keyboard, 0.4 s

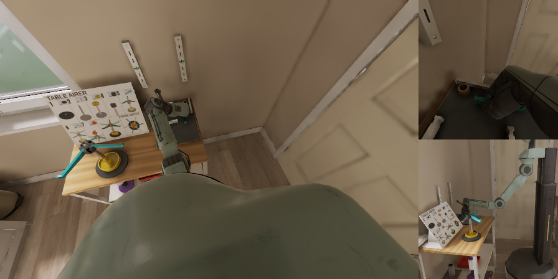R -176 734 663, -8 87 49, 99 3 11, 0, tips 19 43 148, 22 67 150, 8 53 83, -13 49 74. Base. Camera 772, 0 86 52, 100 0 0

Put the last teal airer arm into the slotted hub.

> a28 r39 s22 q10 middle 0 0 -5 ring 0 1 -4
